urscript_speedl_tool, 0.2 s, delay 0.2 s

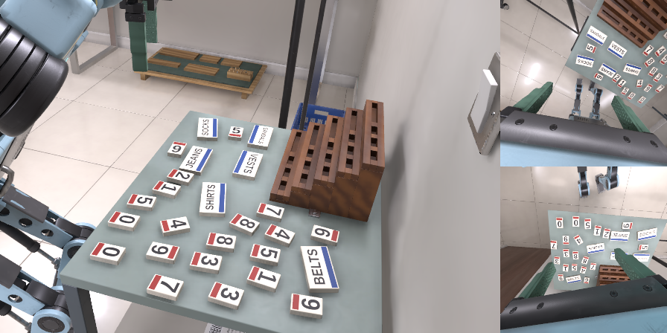R -142 249 654, 0 100 0, -6 0 100, 110. L -78 210 998, 0 100 0, 6 0 -100, 110. Base. Camera 594, 5 58 82, 100 -8 0

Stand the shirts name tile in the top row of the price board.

speedl(in_tool([0.000, 0.000, 0.000, 0.00, 0.00, 0.00]), a=5) # right
rq_move(0) # right
speedl(in_tool([0.000, 0.000, 0.000, 0.00, 0.00, 0.00]), a=5) # left
rq_move(0) # left
set_base([0.000, 0.035, 0.11])
